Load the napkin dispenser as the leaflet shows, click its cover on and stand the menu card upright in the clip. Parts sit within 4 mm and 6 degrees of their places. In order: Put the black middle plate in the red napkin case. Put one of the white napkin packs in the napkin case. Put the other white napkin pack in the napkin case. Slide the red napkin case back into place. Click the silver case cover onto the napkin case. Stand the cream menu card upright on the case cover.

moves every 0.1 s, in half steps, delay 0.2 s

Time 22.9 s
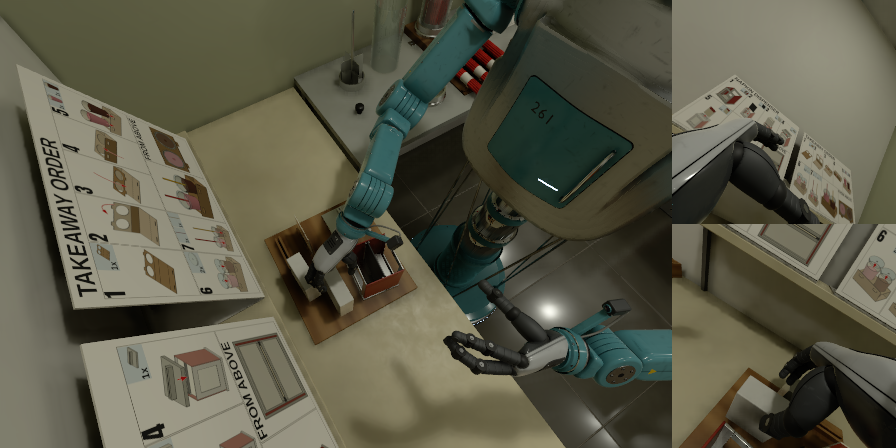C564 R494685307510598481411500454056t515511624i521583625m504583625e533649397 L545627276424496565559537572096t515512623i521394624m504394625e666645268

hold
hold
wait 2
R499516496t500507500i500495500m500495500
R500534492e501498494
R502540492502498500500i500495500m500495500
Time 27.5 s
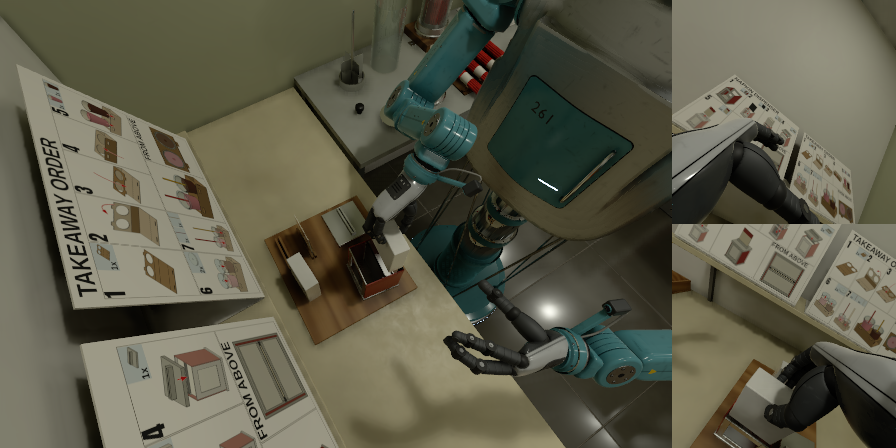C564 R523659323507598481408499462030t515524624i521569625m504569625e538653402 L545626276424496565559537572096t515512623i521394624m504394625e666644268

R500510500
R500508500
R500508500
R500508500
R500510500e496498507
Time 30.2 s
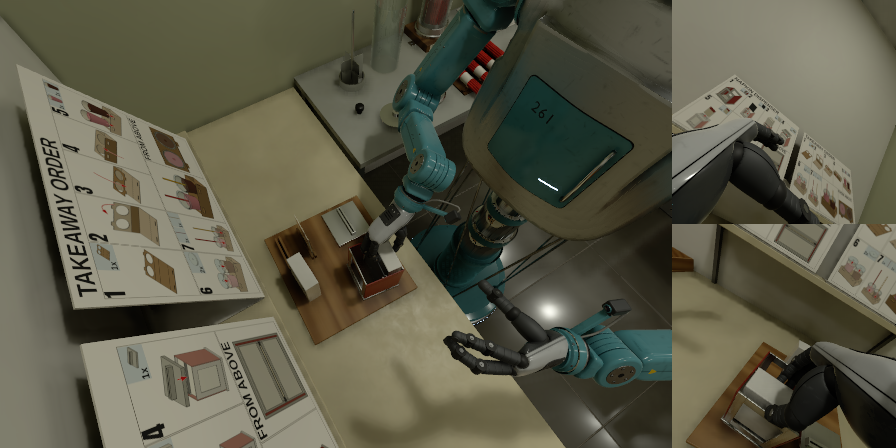C564 R523685323509598481408501461030t515523624i521569625m504569625e545658413 L545627276424496565559537572096t515512623i521394624m504394625e666644268

R496470501t500499500i500502500m500502500e484492498
R482466500496498499500t500499500i500503500m500503500e478488499
R464474498494496499500t500498500i500503500m500503500
R440488495491494496500t500493500i500508500m500508500
R420496490487492495500t500490500i500511500m500510500
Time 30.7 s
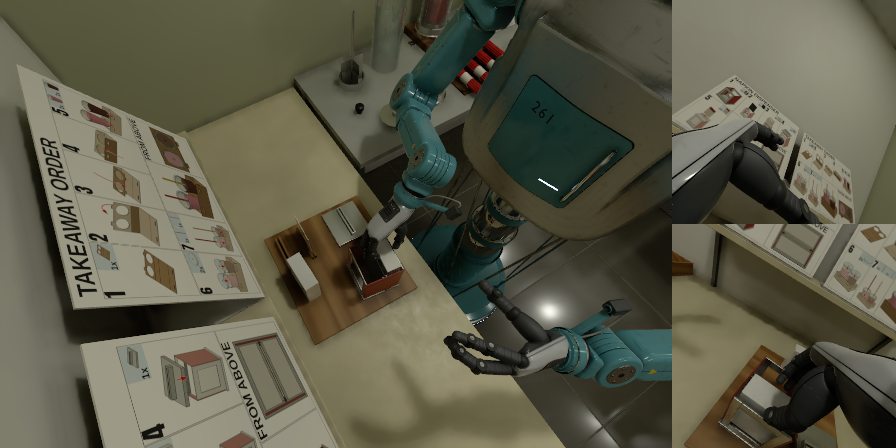C564 R520680323509597480408500460036t514520625i521572626m504572626e541656413 L545626276424496565559537572096t515512623i521394624m504394625e666644268

R406502489485492493500
R398504489483492492500t501496500i500504500
R396506489483490492500
R396510489483490492500
R402516488483492492500
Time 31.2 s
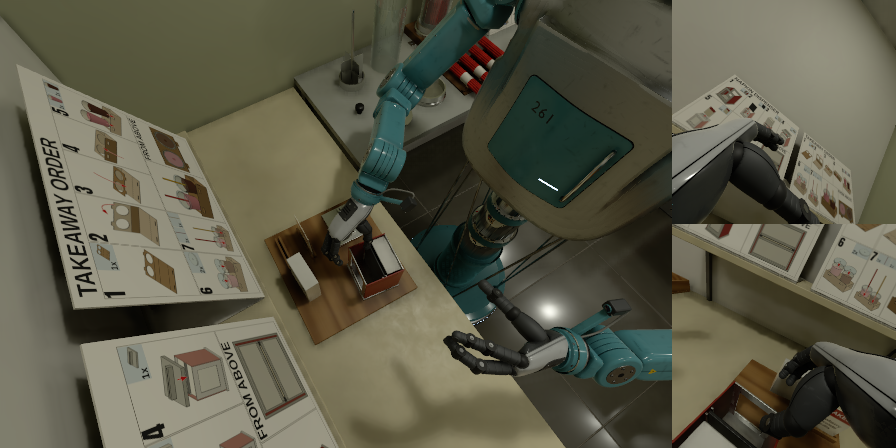C564 R501680320516594471411501454056t515511625i521583626m504582626e534651415 L545626276424496565559537572096t515512623i521394624m504394625e666644268

R410522490483492492500
R428522492487494495500
R450520495493496496500
R476514497496498499500
hold
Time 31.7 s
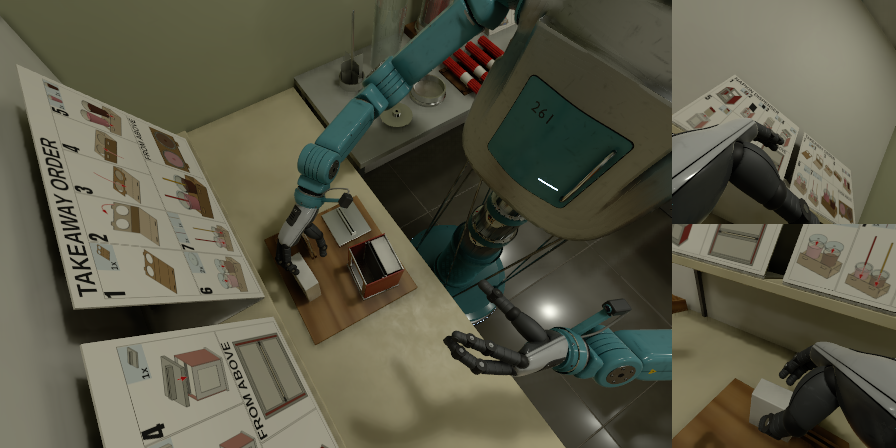C564 R477683317525588460415500447057t515511625i521583626m504583626e525644411 L545627276424496565559537572096t515512623i521394624m504394625e666644268

hold
hold
hold
hold
hold
hold
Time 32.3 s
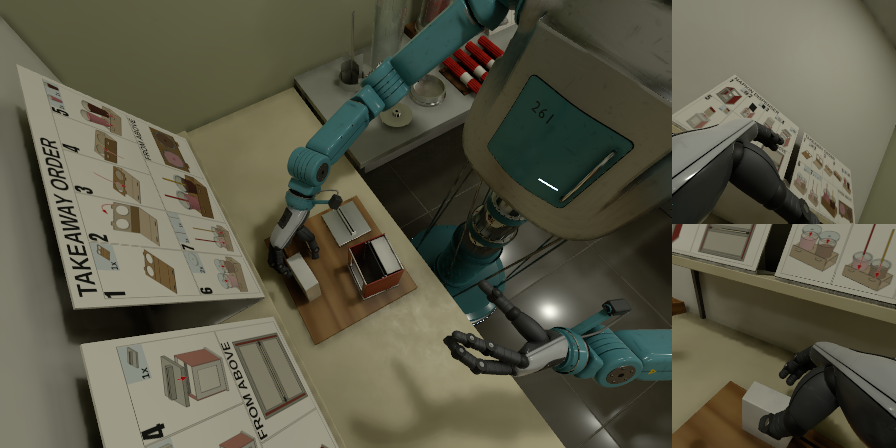C564 R474685317526587458416500446057t515511625i521583626m504583626e524643409 L545626276424496565559537572096t515512623i521394624m504394625e666644268

hold
R502500498
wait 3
R497518497t500506500i500495500m500494500
R494534492498500498500
R496540491t500505500i500495500m500494500
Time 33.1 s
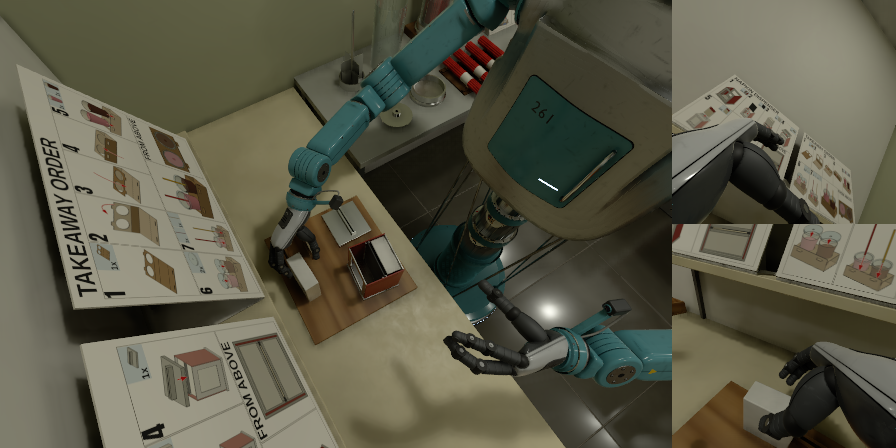C564 R474685317526587458416500446056t515511625i521583626m504582626e524643409 L545626276424496565559537572096t515512623i521394624m504394625e666644268

R500536492t500504500i500495500m500494500
R503522497t500504500i500494500m500494500
R500508500t500504500i500494500m500494500
Rt500505500i500494500m500494500
Rt500505500i500494500m500494500
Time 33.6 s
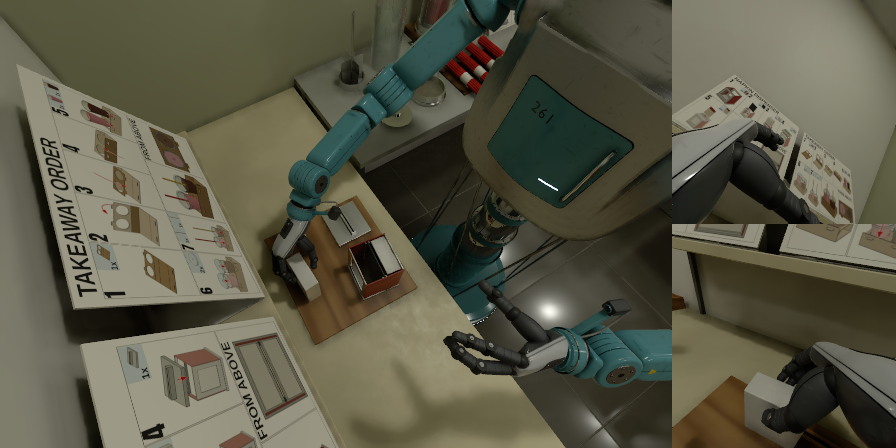C564 R474693315527587458416500446039t515519625i521573626m504572626e526644405 L545626276424496565559537572096t515512623i521394624m504394625e666644268

Rt500500499i500494500m500499500
Rt500504499i500498499m500498499
Rt500510498i500496498m500496498
Rt501516497i500493498m500495498
Rt501517497i500491498m501494498
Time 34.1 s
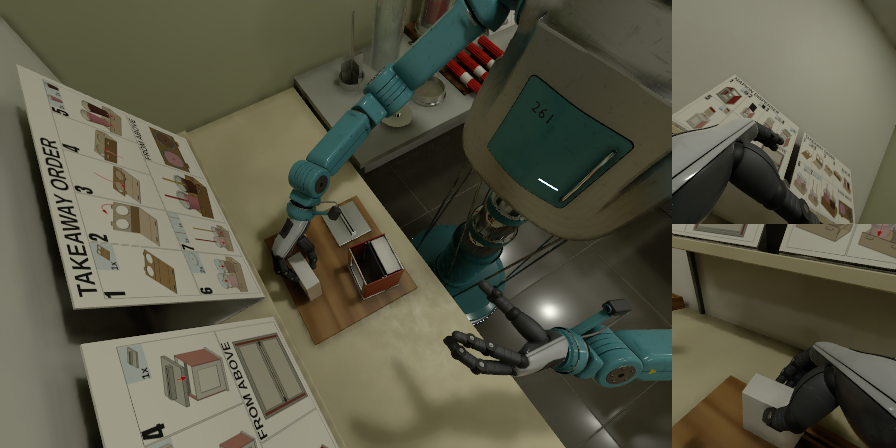C564 R474693315527587458416500446033t515520624i521568625m504568626e526644405 L545626276424496565559537572096t515512623i521394624m504394625e666644268

hold
Rt501515497
Rm500494498
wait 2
R504482501
R510460500500502500500
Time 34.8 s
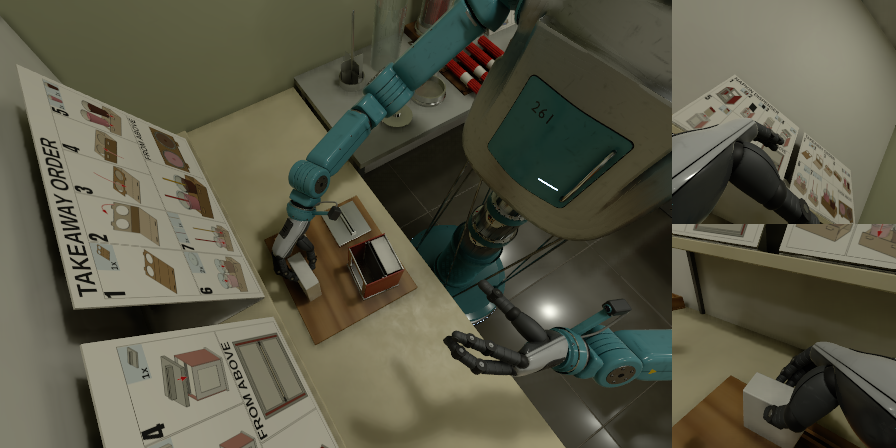C564 R474693315527587458416500446030t516522624i521568625m504568626e526644405 L545626276424496565559537572096t515512623i521394624m504394625e666644268

R526440502500504500500
R543428501498508500500e502508535
R553420502498510502500
R559416503498510502500
R561414503500508500500
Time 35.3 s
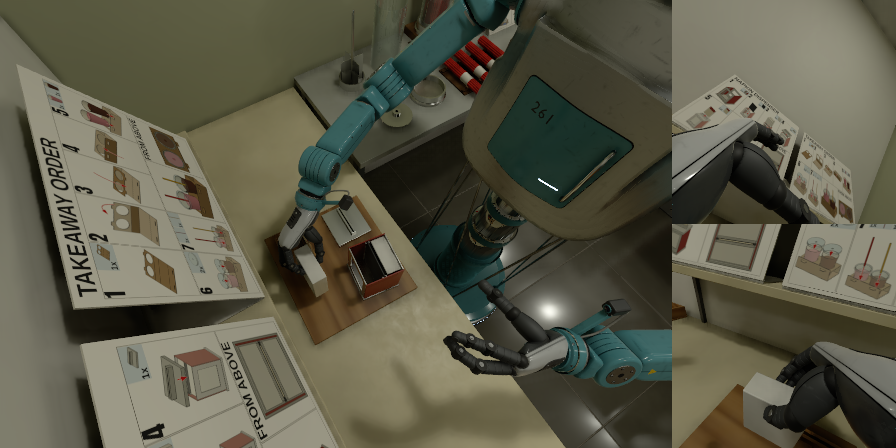C564 R480680315525586456413499450030t516522624i521568625m504568626e526645410 L545627276424496565559537572096t515512623i521394624m504394625e666644268

R561418503500508500500
R563430504500508500500
R564448506500508498500
R566472509500508498500
R566494509503506497500
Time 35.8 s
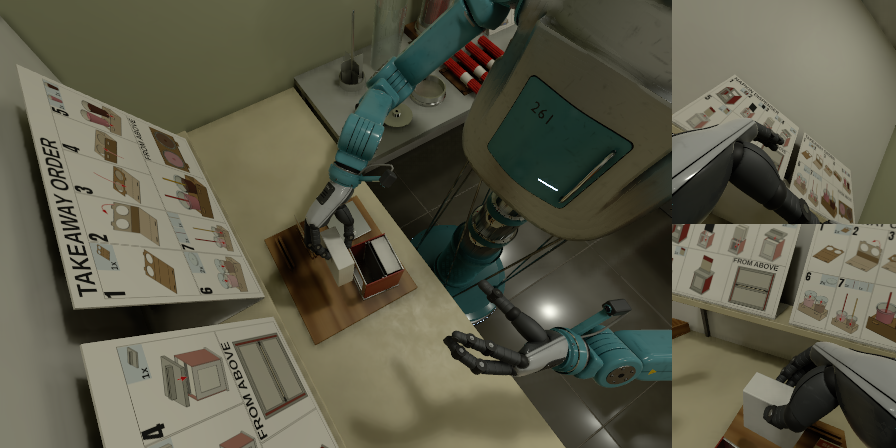C564 R496660316520586453409498458030t516522624i521568625m504568626e528647414 L545626276424496565559537572096t515512623i521394624m504394625e666645268

R560508507503504497500
R546512506
R526508504
hold
hold
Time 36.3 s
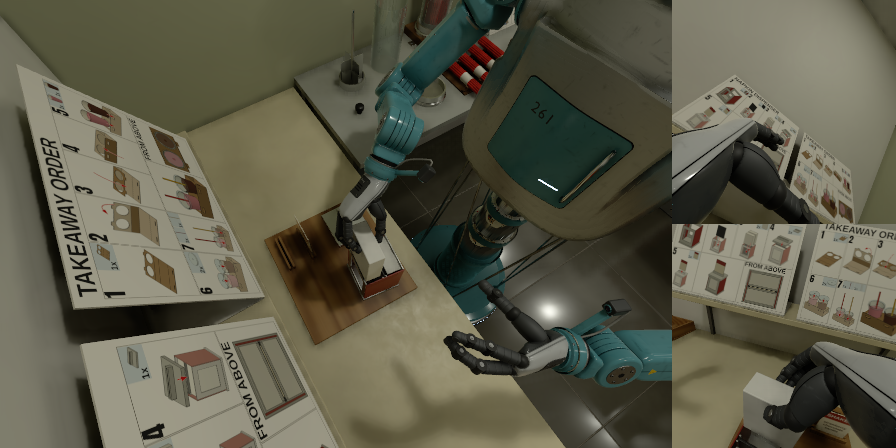C564 R511659318519586454408500462030t516522624i521568625m504568626e534652414 L545626276424496565559537572096t515512623i521394624m504394625e666645268

hold
hold
hold
R500500500500502500500
hold
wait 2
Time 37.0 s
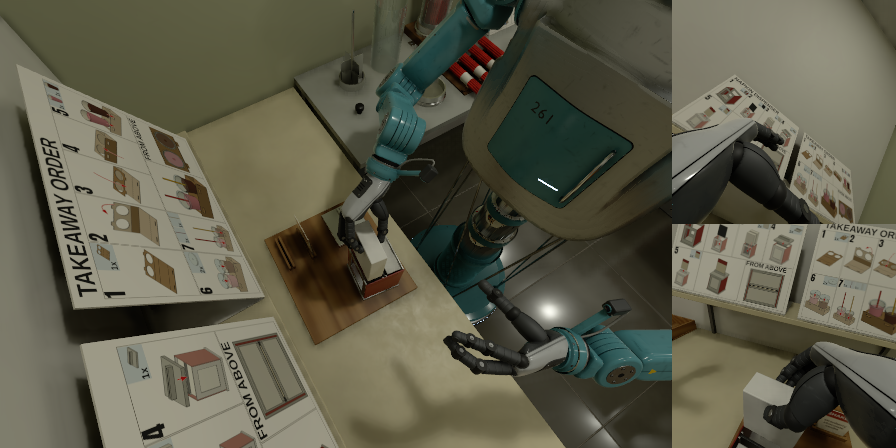C564 R511659318519586454407500462030t516522624i521568625m504568626e534652414 L545626276424496565559537572096t515512623i521394624m504394625e666645268

R500504500
R500508502
R500510502
R500510500
R500510500
R500510500t502515497
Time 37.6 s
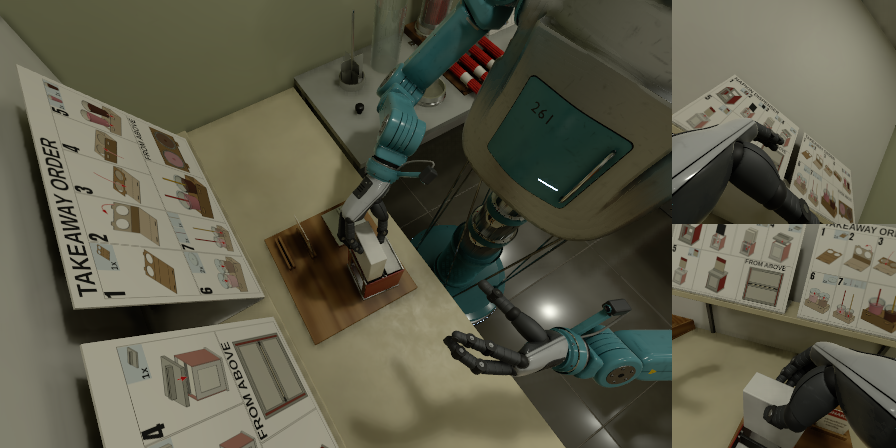C564 R511661318519586453407500463030t516522624i521568625m504568626e535652415 L545626276424496565559537572096t515512623i521394624m504394625e666645268

R500508500
R500508500
R500508500
R500508500
R500506500
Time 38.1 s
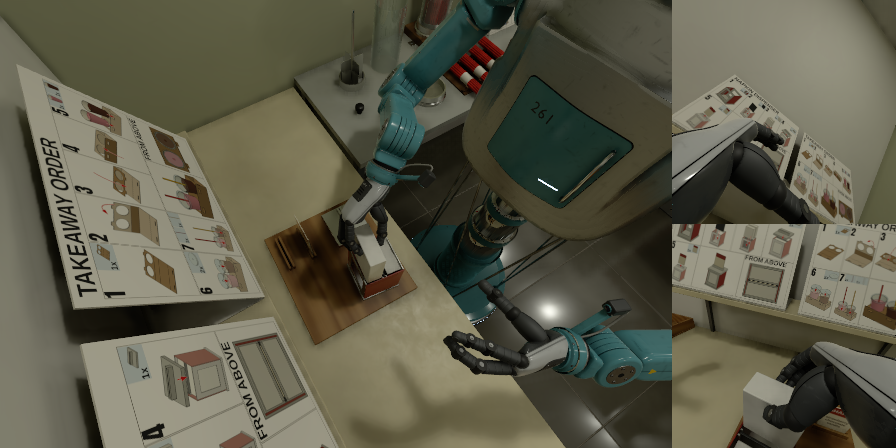C564 R511663318519586454407500462030t516522624i521568625m504568626e536653416 L545626276424496565559537572096t515512623i521394624m504394625e666645268

hold
R500500500
hold
R500500502
hold
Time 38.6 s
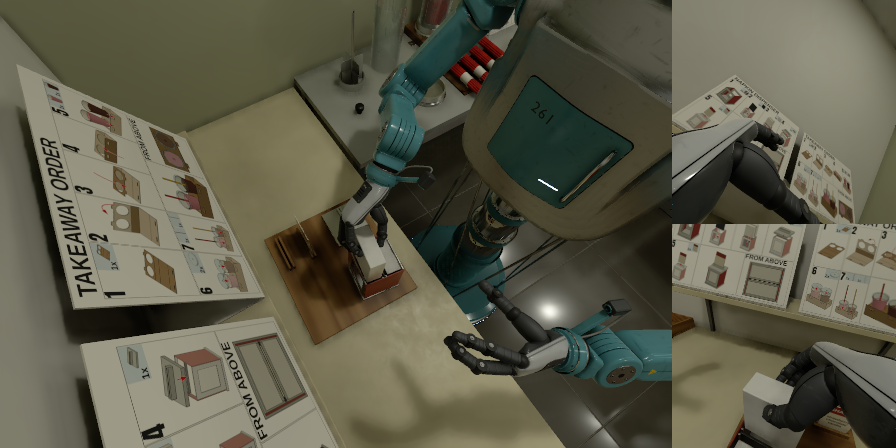C564 R511664318519586453407500462030t517522624i522568625m504568625e536653416 L545626276424496565559537572096t515512623i521394624m504394625e666645268

hold
hold
R500526500
R500552500
R502574502502500500500t499515496
R501580504
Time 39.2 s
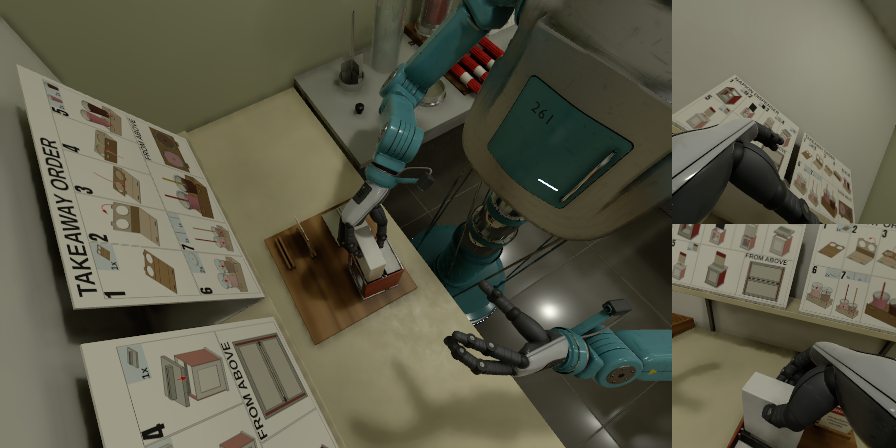C564 R511668318519586453407500462030t519522625i522568625m504568625e538654417 L545626276424496565559537572096t515512623i521394624m504394625e666645268

R501578504502500500500t496514496i499490497
R503568503
R504544501
R503528503502500500500t498516497
hold
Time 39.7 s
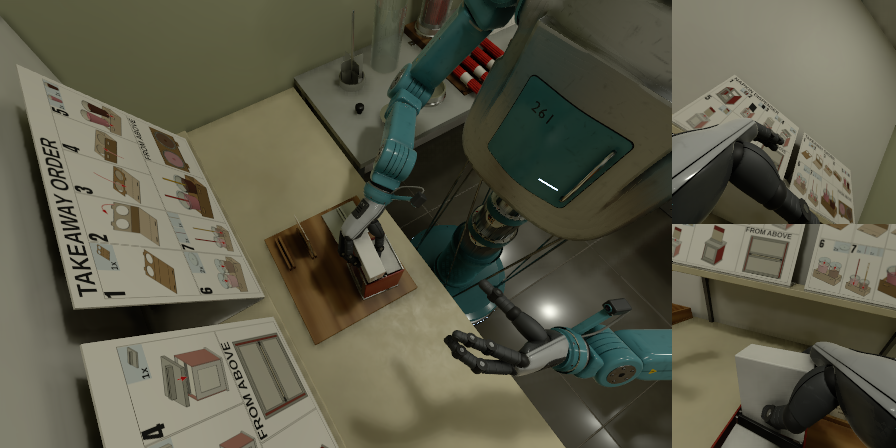C564 R511681318519586453408499462031t518521624i521567625m504566625e542656419 L545626276424496565559537572096t515512623i521394624m504394625e666644268

hold
hold
R500502500502500500500
R498486498500500500500
R497470497
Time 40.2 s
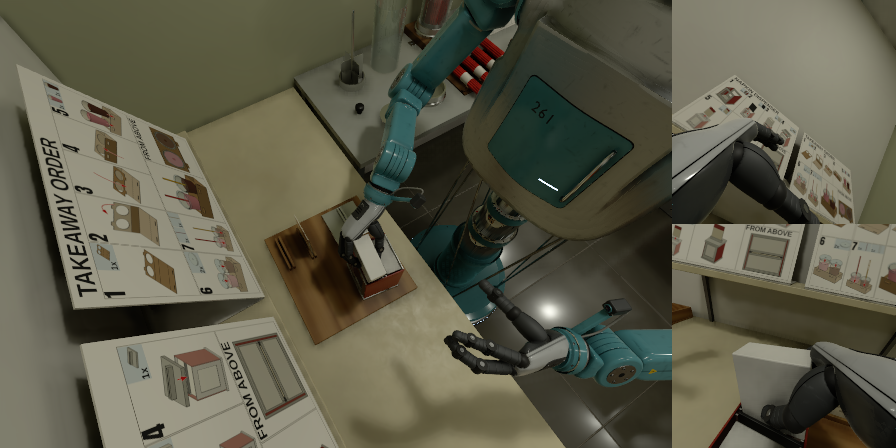C564 R511682318519586453408499462031t519521624i521567625m504566625e542656420 L545626276424496565559537572096t515512623i521394624m504394625e666645268

R495456495
R493450494e477488491
R489456493498500502500t504515497m500492497
R472468489492498500500
R453486483488496499500t506515497
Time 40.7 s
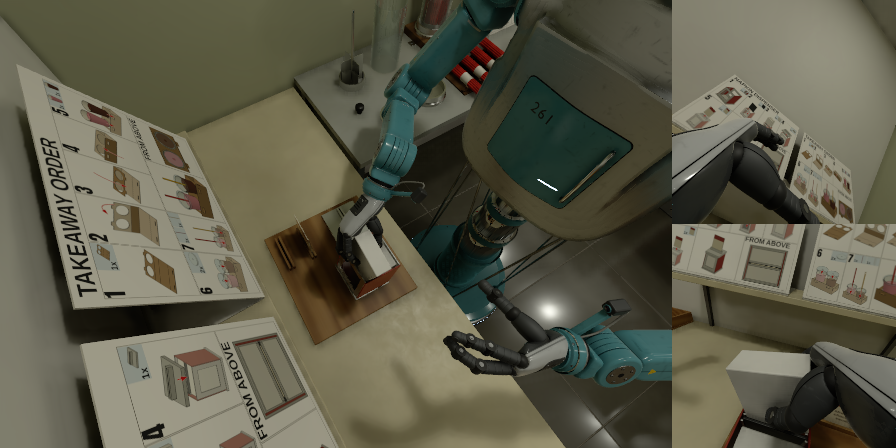C564 R509673317518586452408499462031t514522624i521567625m504569626e539655418 L544626276424496565559537572096t515512623i521394624m504394625e666645268

R445508479485496501500
R447524480484496500500
R457544482484492500500
R466562486485490501500
R476576490485490501500
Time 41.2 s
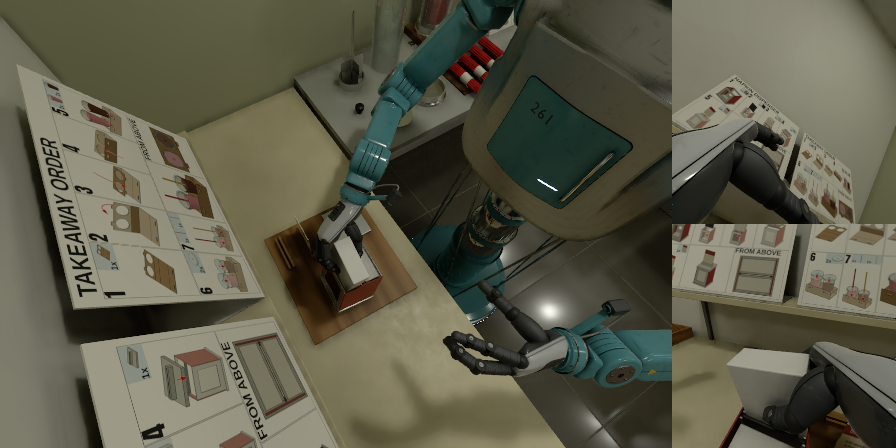C564 R498676312520580444409494459031t516521624i521567625m504568625e536653417 L544627276424496565559537572096t515512623i521394624m504394625e666645268

R482596498490490498500
R492606500495490497500t496512497i499488497
R501616504498494498500t494514497i499489498m500496500
R504630509
R491504494500500498500
